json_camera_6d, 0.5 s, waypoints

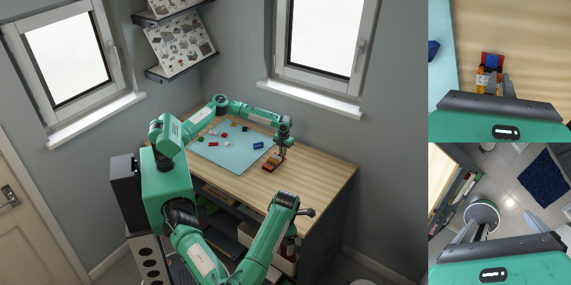R 264 366 1283, 8 78 62, 20 60 -78, 110. L 399 60 1978, 8 78 62, 73 38 -57, 14. Base. Camera 1374, -8 -78 -62
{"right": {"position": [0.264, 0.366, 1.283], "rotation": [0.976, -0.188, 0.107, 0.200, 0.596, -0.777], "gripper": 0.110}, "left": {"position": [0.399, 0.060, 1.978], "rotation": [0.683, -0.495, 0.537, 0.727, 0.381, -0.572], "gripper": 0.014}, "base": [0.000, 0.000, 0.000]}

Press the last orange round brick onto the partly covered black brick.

{"right": {"position": [0.264, 0.366, 1.283], "rotation": [0.976, -0.188, 0.107, 0.200, 0.597, -0.777], "gripper": 0.110}, "left": {"position": [0.401, 0.073, 1.988], "rotation": [0.683, -0.495, 0.538, 0.726, 0.380, -0.572], "gripper": 0.000}, "base": [0.000, 0.000, 0.000]}
